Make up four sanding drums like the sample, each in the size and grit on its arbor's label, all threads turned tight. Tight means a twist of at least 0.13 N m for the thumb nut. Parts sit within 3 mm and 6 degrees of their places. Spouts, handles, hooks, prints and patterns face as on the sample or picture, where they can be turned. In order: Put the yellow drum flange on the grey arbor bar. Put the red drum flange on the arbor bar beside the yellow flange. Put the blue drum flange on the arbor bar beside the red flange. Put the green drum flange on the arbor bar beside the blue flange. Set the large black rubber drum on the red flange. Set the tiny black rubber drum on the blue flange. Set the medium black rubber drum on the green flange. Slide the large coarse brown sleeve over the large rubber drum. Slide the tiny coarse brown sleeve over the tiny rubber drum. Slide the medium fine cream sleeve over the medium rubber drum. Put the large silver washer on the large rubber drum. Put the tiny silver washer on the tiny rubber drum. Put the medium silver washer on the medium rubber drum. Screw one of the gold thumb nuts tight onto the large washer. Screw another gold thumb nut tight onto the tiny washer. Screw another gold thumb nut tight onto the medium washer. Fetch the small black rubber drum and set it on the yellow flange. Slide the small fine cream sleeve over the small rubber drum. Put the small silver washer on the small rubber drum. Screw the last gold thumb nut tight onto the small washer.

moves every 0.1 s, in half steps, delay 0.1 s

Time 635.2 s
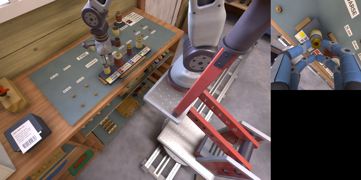C560 R466626365501600499486501599017t518484647i518518646m482506643r482493643e525491355

R495500483501614499500t500506498i499490497m500501501r500499501
R491500484501616499500t500505498i499491497m500503501r500497501
R489500485500616500500t500504498i499493498m500504501r500496501
R486500488501614501500t500503498i499494498m500505501r500496501
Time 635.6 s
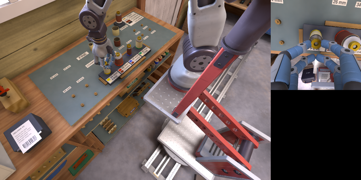C560 R465626362501600500565499576018t518484647i518518647m482507644r482491644e525491353

R485500492500614500500i499494498m500503501
R485500495500608500500t500507498i499491497m500498500r500502500
R490500498500568500500t500510496i499485494m500492497r500507497
R496500498500526500500t500514495i499481493m500488495r500512495
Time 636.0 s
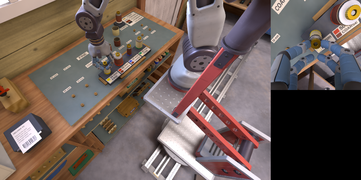C560 R462626360501600500600499509018t518483647i518517646m482510644r482489644e523492353

Rt500512495i499482493m500491496r500509496
Rt501511496i499485494m500496498r500504498
Rt500508497i499489496m500498499r500502499
R500500500500498500500t500503499i500496499m500499500r500501500
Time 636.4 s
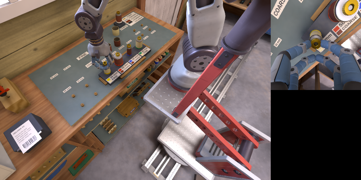C560 R462626360501600500600499504017t518484646i518517646m482505643r482493643e523492353

R500500500500496500500t499500500i500501500m500501500r500500499
R501500501500494500500t500499500r500499500
R503500500500490500500t500499500
R503500500500482500500t500499500i500501500m500501500r500499500
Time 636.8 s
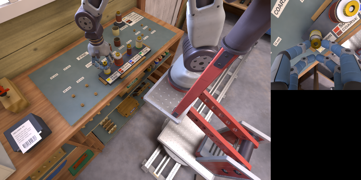C560 R462626360501600500600499507021t518482647i518519647m482507643r482492643e523492353

R504500499500470500500t500497500i500503500m500503500r500497500
R510500502500438500500t500495500i500505500m500509502r500492502
R514500506500406500500t500496500m500512503r500490503
R515500511500390500500t500499500i500502500m500511503r500490503
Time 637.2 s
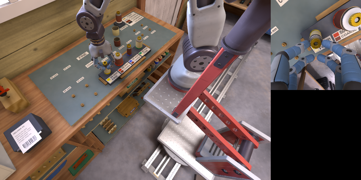C560 R463626360501600500591499541028t518478647i518522647m482512644r482487644e523492353

R514500512500386500500i500499500
R511500515500386500500i500499500m500504501r500496501
R506500516500388500500
R503500516499388499500
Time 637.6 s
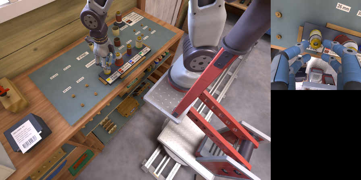C560 R466626363501600500532499595028t518478647i518522647m482521646r482479646e525491354

R499500517499386499500m500501500r500499500
R495500518499386501500m500501500
R493500517499386501500
R491500514500386500500
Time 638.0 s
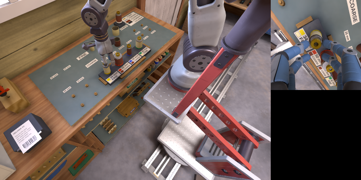C560 R466626367501600500452501588028t518478647i518522647m482522646r482478646e525491355

R487500512500386500500
R484500509500386500500
R484500506500386500500
R483500502500386500500
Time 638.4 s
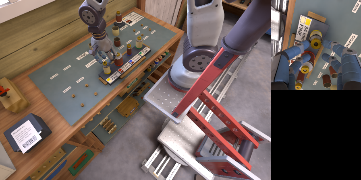C560 R463626369501600500403501523028t518478647i518522647m482522646r482478646e523492356

R483500499500388500500
R482500495500388500500
R483500491500386500500
R486502488500386500500
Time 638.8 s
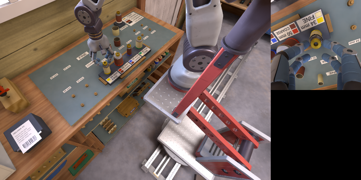C560 R459626369501600500417501444028t518478647i518522647m482522646r482478646e521493356

R489500485500386500500
R494500484499386499500
R497500484499388499500
R500500482499388501500
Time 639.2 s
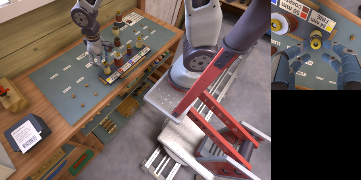C560 R457626365502600500486500401028t518478647i518522647m482522646r482478646e519494355

R502500482499386501500
R507500483500386500500
R509500486500386500500
R513498488500386500500
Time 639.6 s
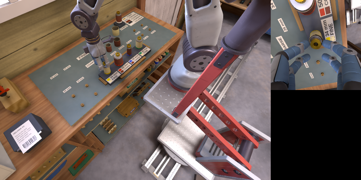C560 R458626362501600500563499423028t518478647i518522647m482522646r482478646e520494354

R513500491500394500500
R509500495500434500500
R504500499500476500500
hold
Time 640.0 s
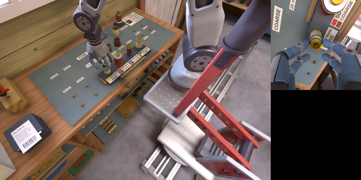C560 R460626360501600500596499473028t518478647i518522647m482522646r482478646e522493353

hold
R499500501500506500500t500503500i500498500m500498500r500501500
R499500501500512500500t500506500i500495500m500495500r500504500
R499500501500514500500
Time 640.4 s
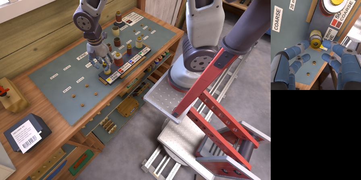C560 R460626360501600500595499470026t518480647i518522647m482521646r482478646e522493353

R496500501500520500500t500502500i500495500m500495500r500504500
R493502504500554500500t500500499i500499500r500504500
R488502508500592500500t500507497i500492497m500494498r500506498
R488500514500612500500t500512495i500485494m500487494r500512495
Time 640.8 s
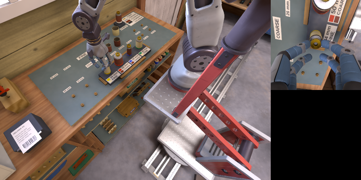C560 R459626361501600500582499443021t518482647i518519647m482516646r482483646e521493353

R489500515500614500500t500516494i500480491m500483492r500516492
R493500517500614500500t500514495r500513495
R496500517500614500500i500480492m500492497
R502498517500614500500
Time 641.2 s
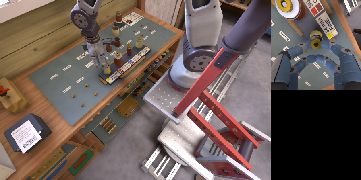C560 R457626364501600500514500401017t518484646i518517646m482505642r482493642e519494355

R505500517500614500500i500481493m500494498r500506498
R509500516501616499500t501512495i500483493m500495498r500505498
R511500515501616499500t501511496i500485495m500497499r500503499
R514500512500614500500t501510496i500486495m500498499r500502499
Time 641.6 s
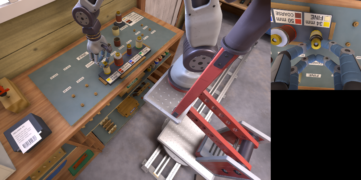C560 R458626368501600500435501424017t518484646i518517646m482505642r482493643e520494356

R515498508500614500500t500509497i500487496m500499500r500501500
R517500504500614500500i500488496m500499500r500500499
R518500500501614499500t500508497m500501500r500500499
R519500497501614499500i500489496r500499500
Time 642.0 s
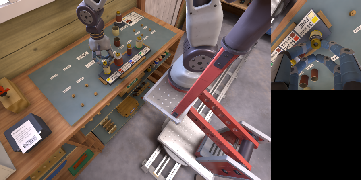C560 R462626369501600499400501497018t518484647i518518646m482506643r482492643e522493357

R517500495500616500500t500507497i500490496m500501500
R516500491501616501500
R513500488500614500500t500508497i500488496m500499500r500501500
R509500483500614500500t500509496i500487495m500498499r500502499
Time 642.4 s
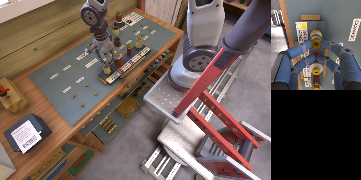C560 R465626368501600500431501572018t518484646i518518646m482507643r482491643e524492356

R507500483500614500500t500510497i500485495m500496499r500504499
R504498483501614499500m500497499r500503499
R498498483500616500500
R495500483500616500500i500487495m500499499r500501499
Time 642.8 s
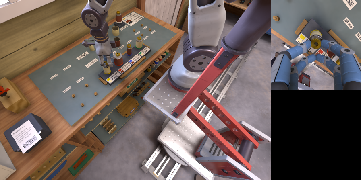C560 R466626364501600500507500600017t518484647i518517646m482506643r482493643e525491355

R492500483500614500500t500508497i500489496m500501500r500499500
R489500485500614500500t500507497i500492497m500503501r500497501
R486500488500616500500t500506498i500493498m500504502r500496502
R485500492501616499500
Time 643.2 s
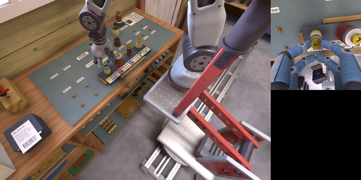C560 R464626361501600500579500561018t518484647i518518647m482508643r482491643e524491353

R485500495501606499500i500491497m500501500r500499500
R490500498500568500500
Ri500492498
Ri500491497
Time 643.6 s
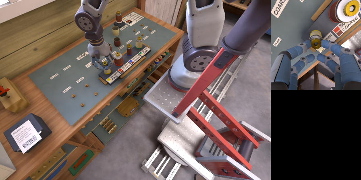C560 R462626360501600500600499505018t518484647i518518647m482509644r482489644e522492353

R500500500500500500500t500507497i500490497m500499500r500501500
Rt500506498i500492498
R501500499500498500500t500502499i500497499
R501500499500496500500t500499500i500501500m500501500r500499500
R503500500500494500500m500502500r500498500
R503500500500490500500t500499500i500501500
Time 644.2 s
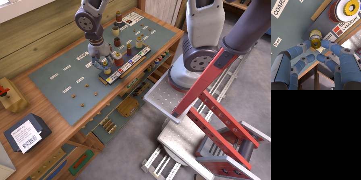C560 R462626360501600500600499506020t518483647i518518647m482509644r482490644e522492353

R503500500500484500500t500499500i500501500m500502500r500498500
R504500502500470500500t500497500i500503500m500504500r500496500
R508500503500436500500t500495499i500504499m500507501r500493501
R514500506500404500500i500503500m500509502r500493502
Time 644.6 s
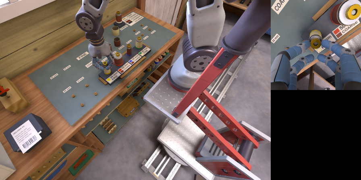C560 R462626360501600500598499519023t518481647i518520647m482511644r482487644e523492353

R515500508500388500500t500498500i500501500m500508502r500494502
R514500512500384500500r500496502
R511500515500384500500t500501500m500503501r500497501
R508500517500384500500m500502501
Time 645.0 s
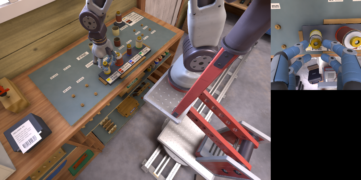C560 R465626362501600500558499581030t518477647i518523647m482520646r482480646e525491353

R503500519499384499500
R498500518499384499500
R495500518500384500500
R492500515499384501500
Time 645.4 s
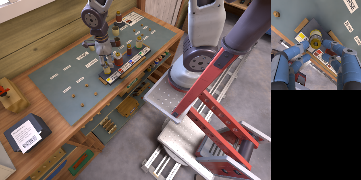C560 R466626366502600500477500597029t518478646i518522647m482522646r482479646e525491355

R488500514500384500500r500499500
R487500512500384500500
R485500508500384500500
R483500505500384500500
